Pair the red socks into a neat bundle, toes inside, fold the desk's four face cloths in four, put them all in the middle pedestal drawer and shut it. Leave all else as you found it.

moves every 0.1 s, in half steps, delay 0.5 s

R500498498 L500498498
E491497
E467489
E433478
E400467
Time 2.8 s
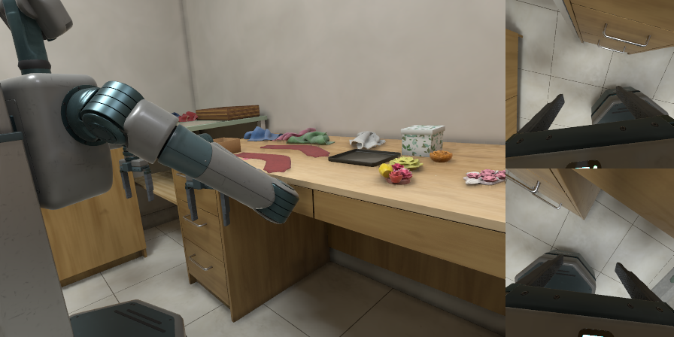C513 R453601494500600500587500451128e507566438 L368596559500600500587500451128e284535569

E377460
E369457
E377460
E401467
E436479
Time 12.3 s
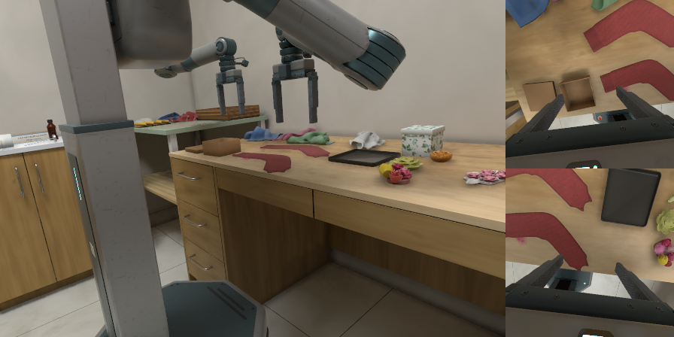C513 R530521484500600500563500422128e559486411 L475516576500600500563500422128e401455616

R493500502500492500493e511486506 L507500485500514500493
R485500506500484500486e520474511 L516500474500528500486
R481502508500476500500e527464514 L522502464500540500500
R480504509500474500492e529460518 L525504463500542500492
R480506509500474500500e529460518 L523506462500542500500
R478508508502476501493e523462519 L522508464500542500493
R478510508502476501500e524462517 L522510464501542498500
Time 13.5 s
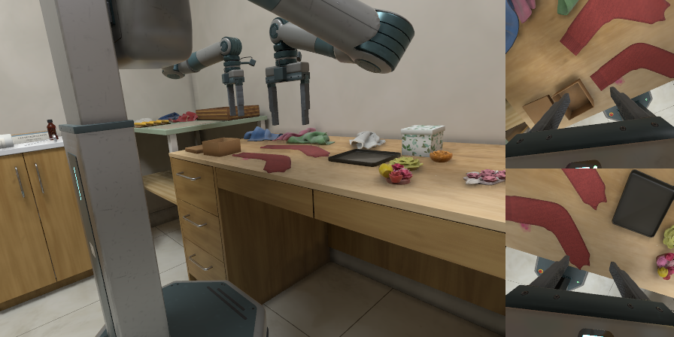C513 R525523486500600500578500438099e566476416 L482518567500600500530500405099e412457615

R484520507500478500500 L516522471500540500500
R484522507500478500493 L514522473500538500493
R484524507500478500500 L514524473498538499500
R484524507502478501496 L512526476498538499496
R484526507502478501500 L512532479500538500500
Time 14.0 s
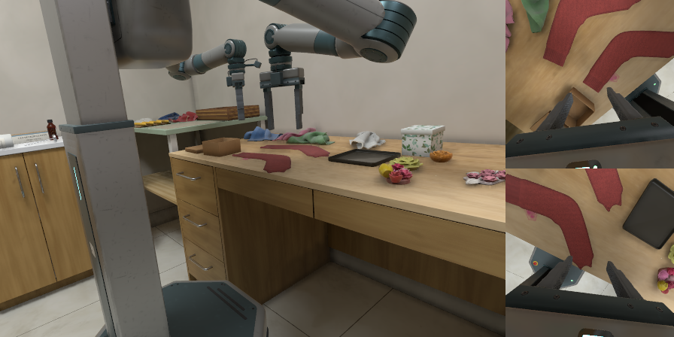C513 R521527488500600500588500453077e568473420 L486522560500600500501500400077e419459612

R485532506500480500496 L511538480501536498496
R485540506500480500500 L509548479501536498500
R485548506500480500496 L508558481501536498496
R485554506500480500500 L508568481500536500500
R486560507501480498496 L508576484500536500496
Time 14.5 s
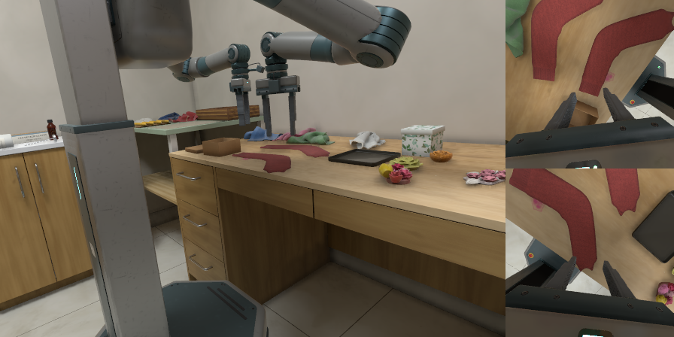C513 R518532490500600500595500468066e567475422 L489527555500600500473500404066e424462610

R488564505501480498500 L507584485500534500500
R486564504500482500500 L507582485498532499500
R490544502500488500500 L502558488498522499500
L499528494501512498500
R497506500
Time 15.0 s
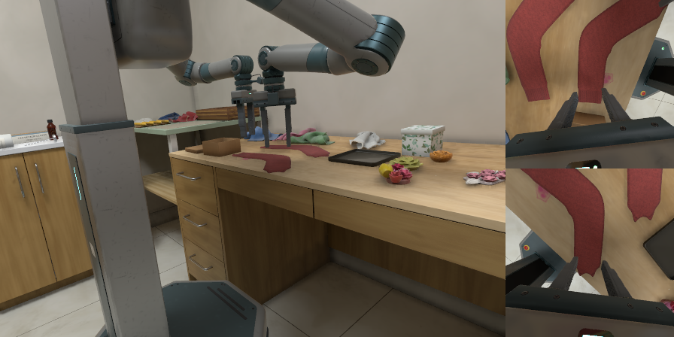C513 R515543492500600500598500482054e564480423 L491540551500600500448500414054e427467607

L498500499
hold
hold
hold
hold
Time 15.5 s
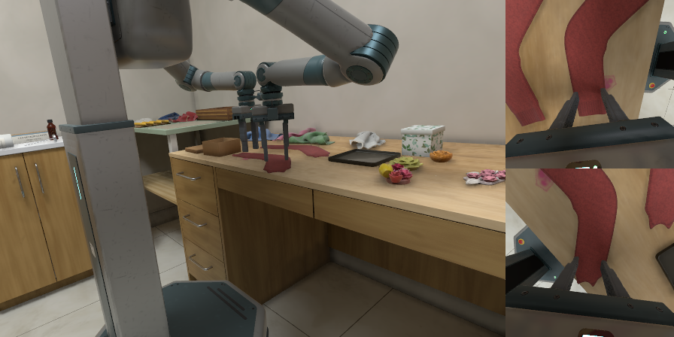C513 R513551492500600500600500490054e562483423 L492551550500600500436500423054e428472604

R498496499 L498496499
hold
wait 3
R498504499 L498504499
R498508499 L498508499
R498512499 L498512499
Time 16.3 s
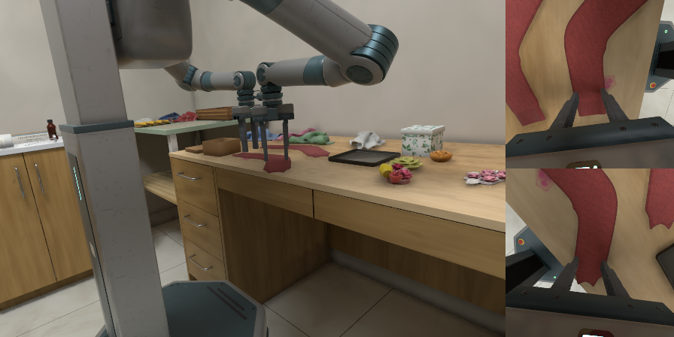C513 R513551492500600500600500490054e562483423 L492551550500600500436500423054e428472604

R498512499 L498512499
R498512499 L498512499
R498512499502498501500 L498512499
R498512499 L498512499
R498512499 L500514500
R498514499 L500514500
R498514499 L498514499
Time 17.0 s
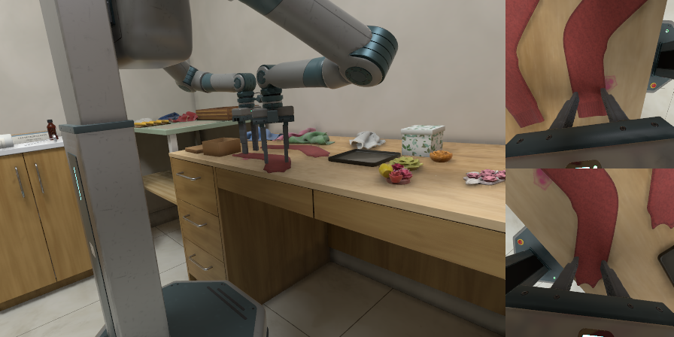C513 R513554492500600500599500490054e561484423 L492554550500600500436500423054e428473604

R498514499 L498512499
R498498499 L498498499
hold
hold
hold
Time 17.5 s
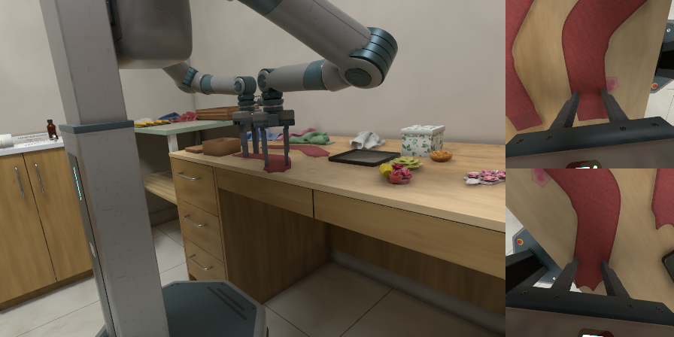C513 R513557492499600500600501491054e561485422 L492557550500600500436500423054e428475603

hold
hold
hold
R498500499 L498500499
R498502499 L498502499
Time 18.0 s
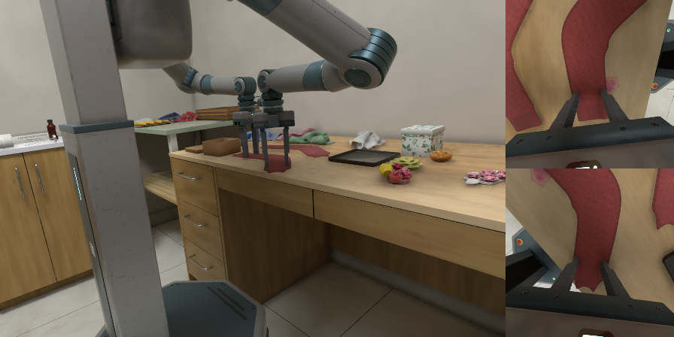C513 R513556492499600500600501491054e561485422 L492556550500600500436500423054e428475603

R498504499 L498504499
hold
hold
R498504499500500500493 L498504499497500500493
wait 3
R498504499500500500494 L498504499500500500494
hold
R498502499500500500494 L498502499500502500494
hold
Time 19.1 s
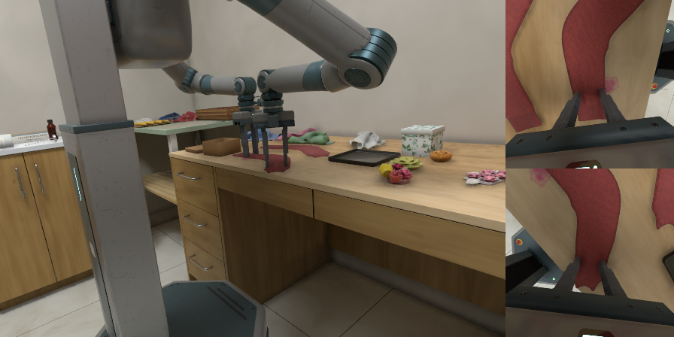C513 R513557492500600500600500491047e561485422 L492556550500600499436500423047e427475603

R498504499500500500494 L498504499500500500494
hold
R498504499500500500494 L498504499500500500494
L498502499
R498504499500500500493 L498502499500500500493
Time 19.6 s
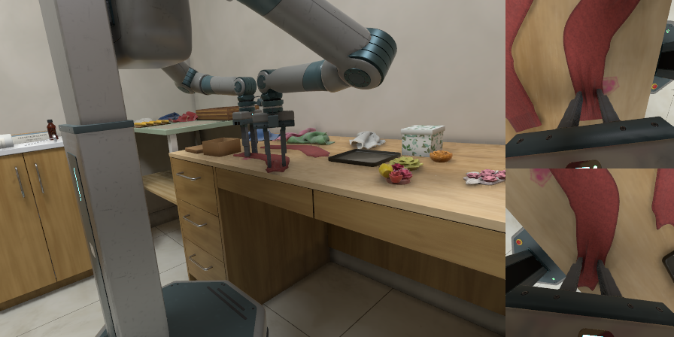C513 R513557492500600500600500491036e561485422 L492556550500600499436500423035e427475603

L498504499
R498502499500500500494 L498504499500500500494
hold
R498504499500500500496 L498504499500500500496
hold
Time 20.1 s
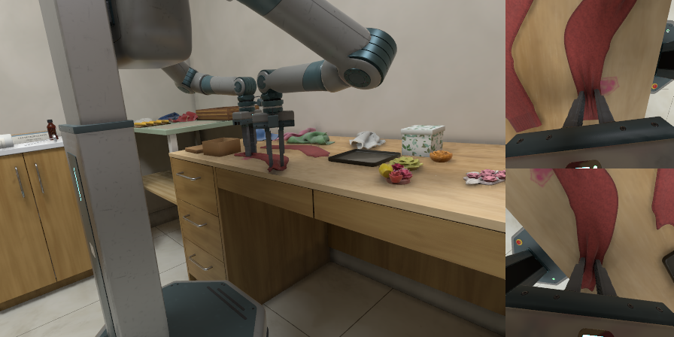C513 R513557492500600501600500491017e561485422 L492556550500600500436500423017e427475603

R498504499500500500495
L498502499
hold
L498504499
hold
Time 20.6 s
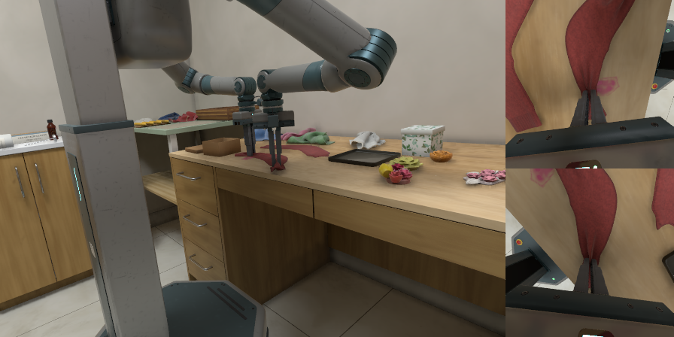C513 R513556492500600501600500491006e561485422 L492556550500600500436500423007e427475603

hold
hold
hold
hold
hold
L498502499
hold
L498504499
hold
hold
hold
hold
hold
hold
L498502499
hold
L498504499
hold
hold
hold
hold
hold
hold
hold
L498502499
hold
L498504499
hold
hold
hold
hold
hold
hold
hold
hold
L498502499
hold
L498504499
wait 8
L498502499
hold
hold
R500496497 L497496497
R500490497 L496490499
R500480497 L496480499
R500468500 L499468502
R503454505 L502454504
R511440512 L507440511
R521426522 L516426518
